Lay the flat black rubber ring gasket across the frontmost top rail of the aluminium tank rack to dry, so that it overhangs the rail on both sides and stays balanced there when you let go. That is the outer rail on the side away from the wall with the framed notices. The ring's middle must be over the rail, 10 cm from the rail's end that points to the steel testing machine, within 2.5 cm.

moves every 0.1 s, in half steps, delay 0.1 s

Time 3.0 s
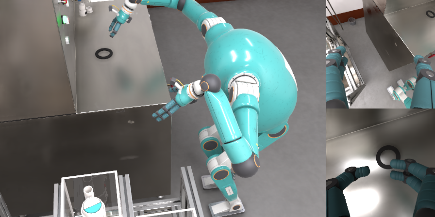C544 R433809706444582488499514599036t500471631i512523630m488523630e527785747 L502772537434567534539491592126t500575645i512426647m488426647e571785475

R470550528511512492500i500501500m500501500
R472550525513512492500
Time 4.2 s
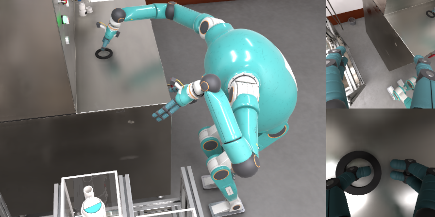C544 R422833716459590517519490598032t500475630i512524630m488524630e513793738 L502772537434567534539491592126t500575645i512426647m488426647e571785475

hold
R500502500
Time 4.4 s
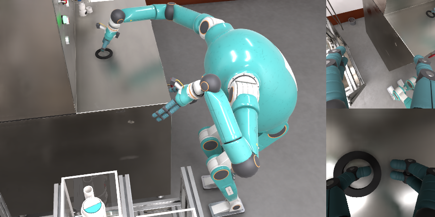C544 R422834716459589518519489598032t500475630i512524630m488524630e513793738 L502772537434567534539491592126t500575645i512426647m488426647e571785475

hold
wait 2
R504502497
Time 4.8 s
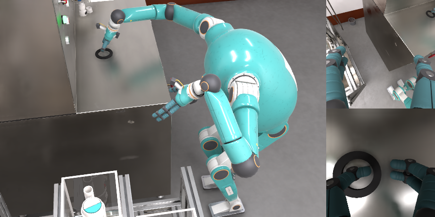C544 R422834716459589518519489598032t500475630i512524630m488524630e513793738 L502772537434567534539491592126t500575645i512426647m488426647e571785474

R505504495
R505506493
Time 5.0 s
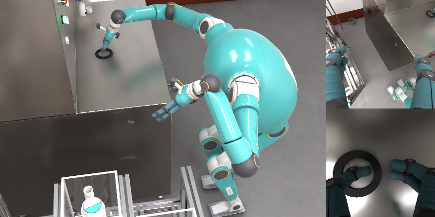C544 R423834716459589518519489598032t500475630i512524630m488524630e513793738 L502772537434567534539491592126t500575645i512426647m488426647e571785475

R504506491
R506508491
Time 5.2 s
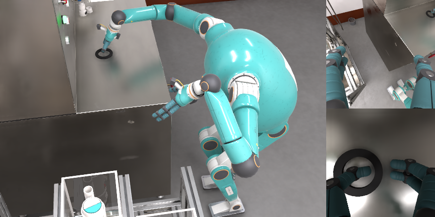C544 R423835715459589518519489598032t500475630i512524630m488524630e513793738 L502772537434567534539491592126t500575645i512426647m488426647e571785474

R505508495
R502510500
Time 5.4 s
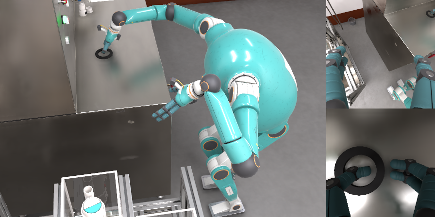C544 R424836714459589518519489598032t500475630i512524630m488524630e513794738 L502772537434567534539491592126t500575645i512426647m488426647e571785474

R500512500
R500512500
